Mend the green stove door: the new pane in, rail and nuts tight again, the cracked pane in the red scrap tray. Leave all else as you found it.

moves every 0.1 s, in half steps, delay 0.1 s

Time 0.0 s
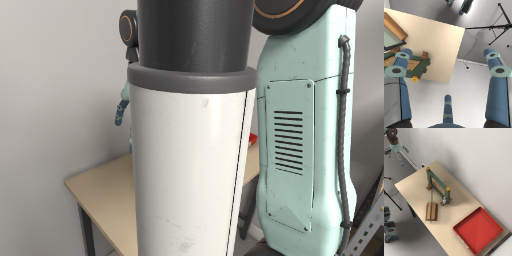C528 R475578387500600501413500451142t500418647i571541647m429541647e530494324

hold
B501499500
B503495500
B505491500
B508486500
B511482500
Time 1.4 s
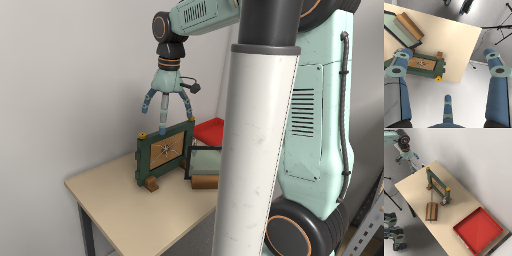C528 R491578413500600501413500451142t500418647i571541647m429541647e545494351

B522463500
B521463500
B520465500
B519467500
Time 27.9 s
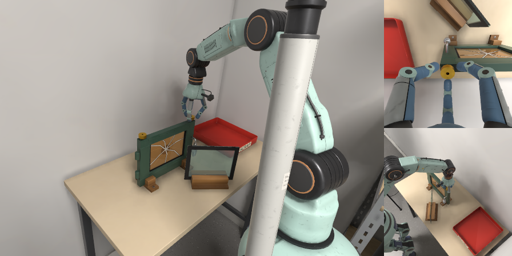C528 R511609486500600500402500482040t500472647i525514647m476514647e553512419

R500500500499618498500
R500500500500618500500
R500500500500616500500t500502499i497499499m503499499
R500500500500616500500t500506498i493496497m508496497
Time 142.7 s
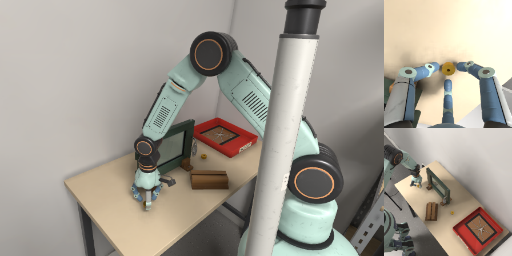C528 R477666412500600500427500432039t500472647i524514646m477514646e517528401

R500508500t500501500i499500500m501499500
Rt500507498i492495497m508495497
Rt500502499i498499499m503498499
Rt500507499i493496498m508496498
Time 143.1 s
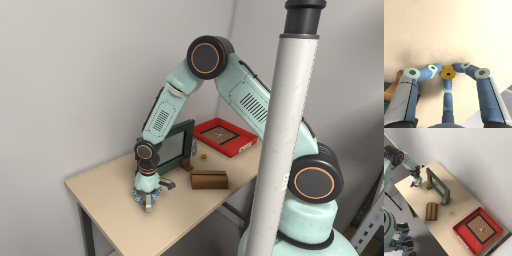C528 R477668412500600500427500432027t500478646i519511646m482510646e516529402

Rt500510497i488493495m512493495
Rt500511495i485492493m514492492
Ri486492493m514492493
R500488500500494500500
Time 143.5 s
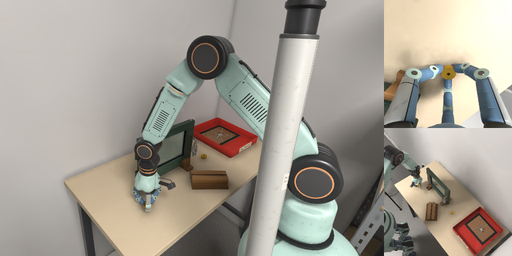C528 R477668412500600500427500432023t500481646i518510646m483509646e516529402

R500470500500484500500t500510496
R500440500500472500500m514493493
R500414500500460500500
R498392501500448500500
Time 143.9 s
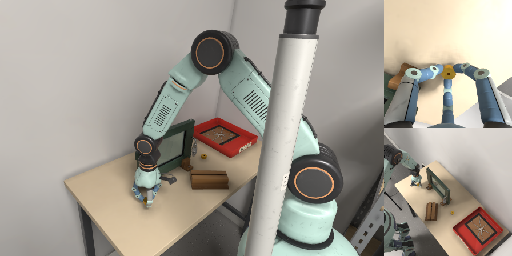C528 R477661412500600500436500423023t500481646i518510646m483509646e519524400

R498380501499440498500
R498374501499438498500
R497376504500438500500
R495376512500434500500
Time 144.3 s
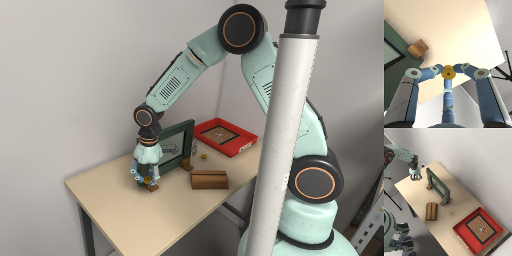C528 R477635412500600500474500403023t500481646i518510646m483509646e533510395

R493378520499430498500
R485390536499428498500
R479408553500428500500
R474444572500434500500
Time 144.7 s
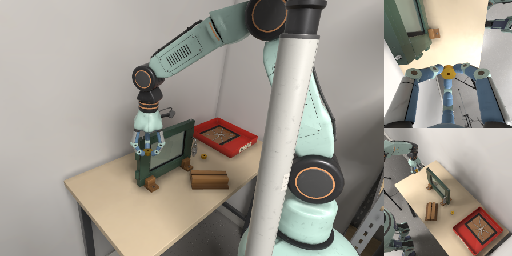C528 R475609417500600500526500403023t500481646i518510646m483509646e544502391

R471480583500442500500m514494493
R470508578500448500500
R477520565500456500500
R487524539500472500500
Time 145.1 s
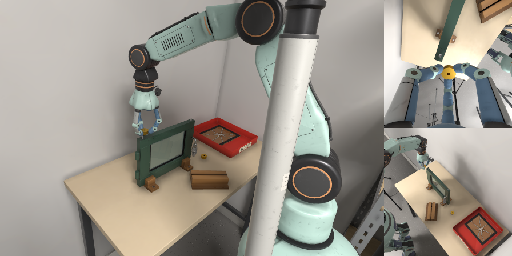C528 R469602433500600500566500425023t500481646i518510646m484510646e540507397

R496522514501486502500
R498512501
R501504497
hold
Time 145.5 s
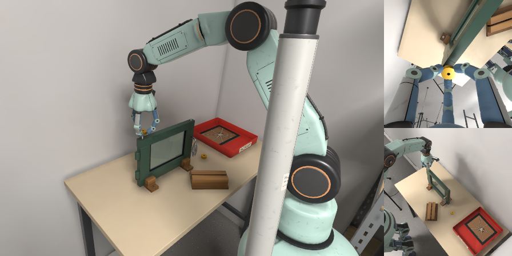C528 R467607438500600500576500435023t500481646i518510646m484510646e537510400

hold
R497502499
R497506499
R497510499
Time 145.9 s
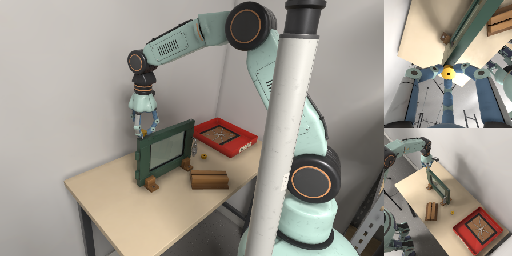C528 R467607438500600500576500435023t500481646i518510646m484510646e537510400

R500512500
R500512500
R500510500500508500500
R500506500500550500500
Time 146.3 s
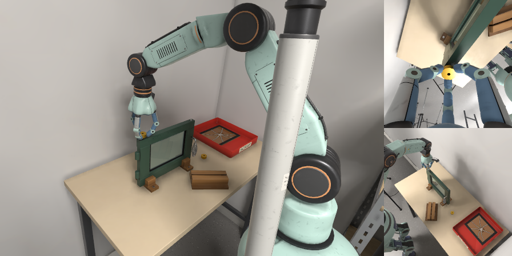C528 R467609438500600500575500434023t500481646i518511646m484510646e536511401

R500504500499594498500
R501504502499616498500
R501506502500618500500
R501504502500618500500
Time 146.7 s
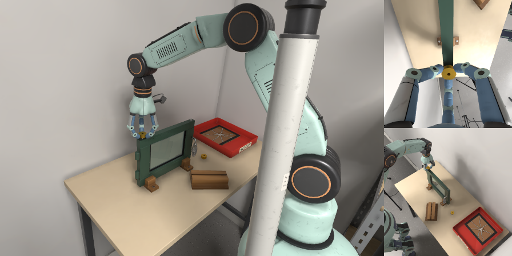C528 R467609438500600500516500401023t500481646i518510646m484510646e536511401

R501504502499620498500
R501506502499620498500
R501504502500618500500
R501504502500620500500
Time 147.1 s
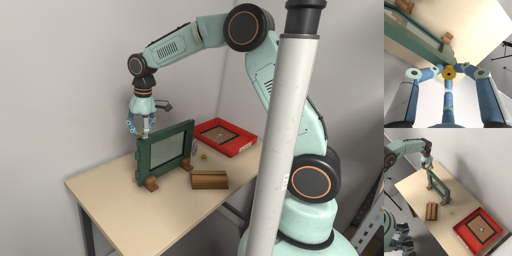C528 R467609439500600500433500426023t500481646i519510646m484510646e536511401

R503504501499620498500t500509496i484494493
R503504501499618498500
R502504499500620500500
R502504499502618499500
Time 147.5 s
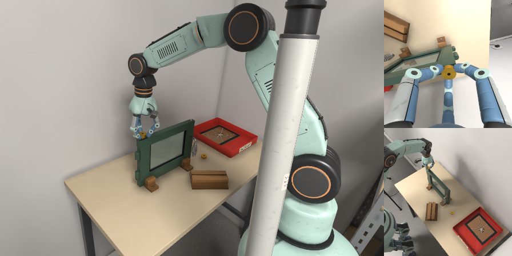C528 R468609438500600500400500506023t500481646i518510646m484510646e536511401

R500504500500618500500
R500504500500620500500
R502504499499618498500
R500504500499618498500
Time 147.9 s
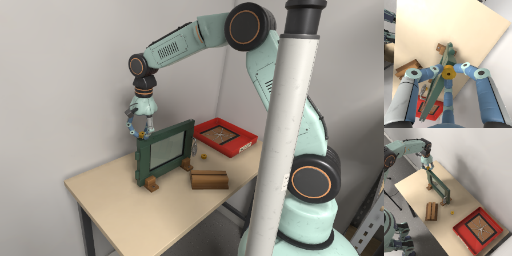C528 R468610438500600500443500582023t500481646i518511646m484510646e536510401

R500504500500620500500
R500504500502618499500
R500504500502620499500
R500504500500620500500
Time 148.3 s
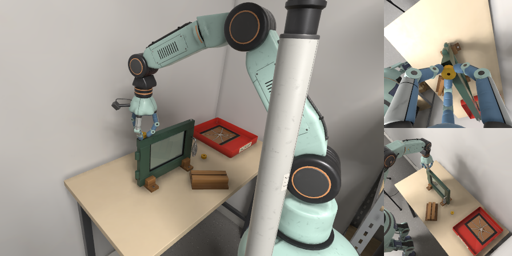C528 R467610438500600500528500596023t500481646i518510646m484510646e536510401

R500504500500618500500
R500504500499620498500
R500504500499620498500
R498504501499620498500
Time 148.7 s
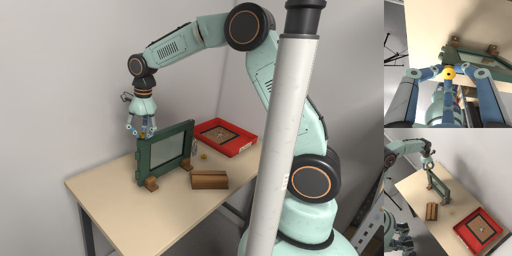C528 R467610438500600500592500538023t500481646i518510646m484510646e536510401

R500504500500612500500
R500504500500570500500
hold
R500504500499506498500
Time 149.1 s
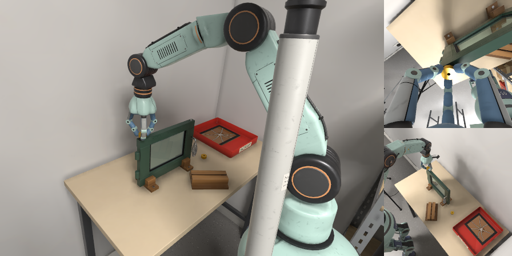C528 R467610438499600500597501475023t500481646i518511646m484510646e536511401

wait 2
Rt501507497i488495495m510496496
Rt500502499i496498499m503499499
Rt500499500i501500500m499500500
Rt500497500i503502500m497501500
Rt500495500i504503500m496502500
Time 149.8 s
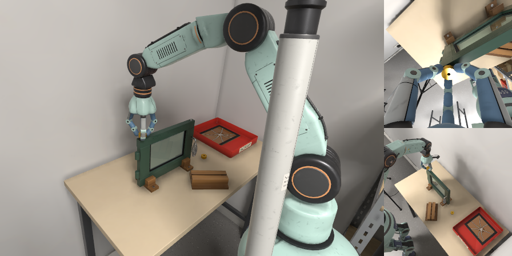C528 R467610438500600500597500474026t500480646i519511646m483510646e536511401

Rt500494500i505503500m494503500
Ri503501500
Ri501500500
R500500500500492500500t500498500i501500500m498501500
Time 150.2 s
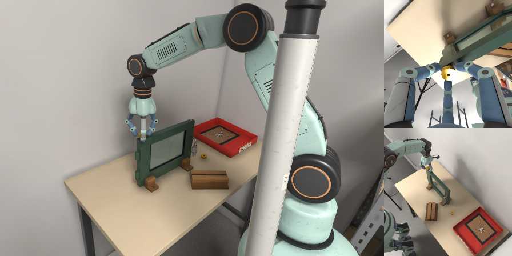C528 R467610438500600500597500474037t500474646i524514646m477513646e535511401

R501498502500450500500
R502496503500406500500
R501498502501386502500
R500500500501382502500
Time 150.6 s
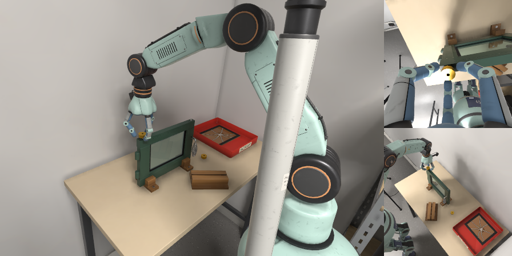C528 R467610438500600500598500522040t500472646i524514646m476514646e535511401

R500500500500382500500
R500500500500382500500
R500500500498382501500
R500500500498384501500
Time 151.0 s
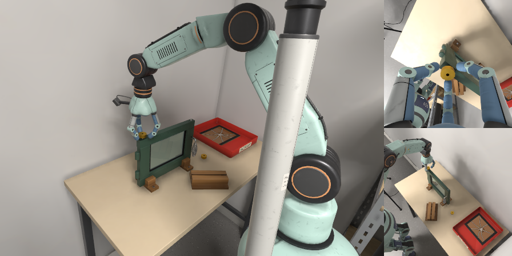C528 R467610438500600500543500590040t500472646i524514646m476514646e536511401

R500500500500384500500
R500500500500382500500
R500500500500382500500
R500500500500382500500
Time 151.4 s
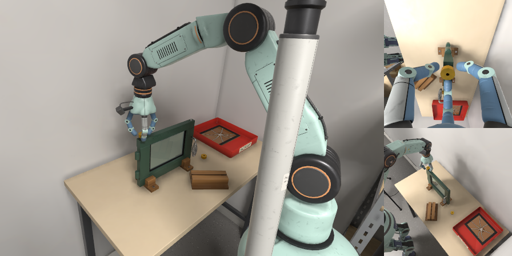C528 R467610438500600500458500591040t500472646i524514646m476514646e536511401

R500500500500380500500t500503500i496498499m504498499
R500500500500382500500i498499500m502499500
R500500500500384500500t500503500i495497499m505497499
R500500500498382501500t500499500i501501500m499501500
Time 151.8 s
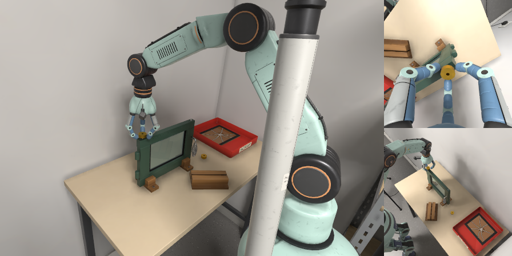C528 R467610438500600500403500523035t500475646i522513646m478513646e536511401

R500500500498382501500t500504499i495497499m504497499
R500500500500382500500t500500501i501501501m499501501
R500500500500382500500
R500500500500384500500t500498501
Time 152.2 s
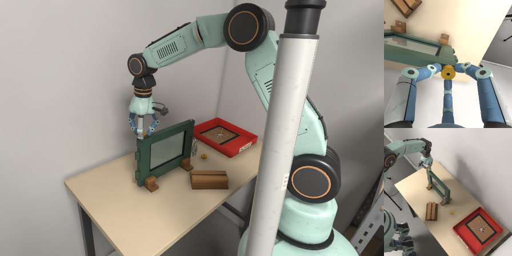C528 R467610438500600500421500438031t500476646i520512646m480512646e536511401

R500500500500382500500
R500500500500382500500
R500500500501384502500
R500500500499382503500t500506500i496497500m504497500
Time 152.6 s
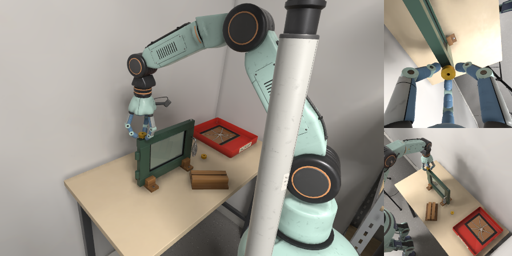C528 R467610438500600500499500400034t500475647i522513647m479513647e535511401

R502500499500382500500
R500502500500398500500t500506500i495497500m504497500
R500500500500480500500t500501500i498499500
R500500500500570500500t500505497i495497497m507498497
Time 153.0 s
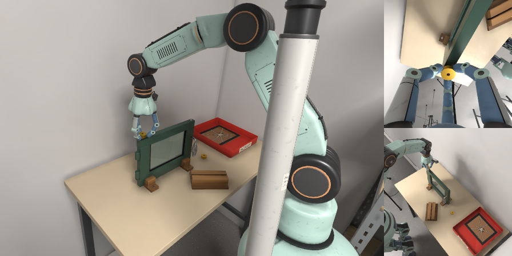C528 R467610438500600500568500426026t500480647i518511647m481510647e536511401

R500500500500612500500t500508496i490494495m511495495
R500500500500618500500t500512495i486493493m514492493
R502500499500618500500t500511495m512492493
R502500499499618498500i486493493
